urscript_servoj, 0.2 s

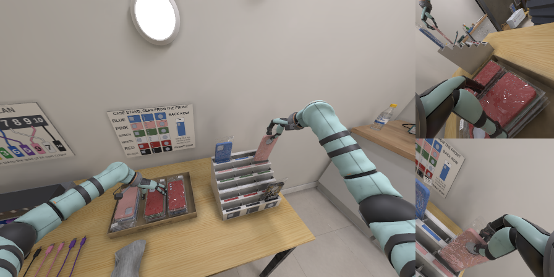R joints 60 39 -17 73 83 -89 31, 647 -214 330, 9 17 -98, 92 35 14, 6, tips 14 28 104, 20 47 105, 5 47 105. L joints 31 57 -36 80 119 -71 -46, 468 308 74, 0 -3 -100, -32 95 -3, 81, tips 13 11 103, 18 -89 104, 3 -89 105. Torso joints 327. Base. Head 6 32. Camera 109 10 675, 82 9 -57, 11 -99 -1
servoj([1.0538, 0.6741, -0.3012, 1.2822, 1.4431, -1.5454, 0.5338]) # right
rq_move(234) # right
set_thumb([0.014, 0.028, 0.104]) # right
set_index([0.020, 0.047, 0.105]) # right
set_middle([0.005, 0.047, 0.105]) # right
servoj([0.5371, 1.0027, -0.6265, 1.3978, 2.0760, -1.2369, -0.7952]) # left
rq_move(0) # left
set_thumb([0.013, 0.011, 0.103]) # left
set_index([0.018, -0.089, 0.104]) # left
set_middle([0.003, -0.089, 0.105]) # left
set_torso([0.327])
set_base([0.000, 0.000, 0.0000])
set_head([0.1061, 0.5575])

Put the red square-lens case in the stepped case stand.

servoj([1.0569, 0.6658, -0.3028, 1.2608, 1.4371, -1.5310, 0.5115]) # right
rq_move(255) # right
set_thumb([0.016, 0.041, 0.100]) # right
set_index([0.019, 0.041, 0.103]) # right
set_middle([0.005, 0.042, 0.103]) # right
servoj([0.5348, 0.9928, -0.6280, 1.3880, 2.0689, -1.2319, -0.8035]) # left
set_index([0.017, -0.089, 0.104]) # left
set_base([0.000, 0.000, -0.0002])
set_head([0.1060, 0.5594])
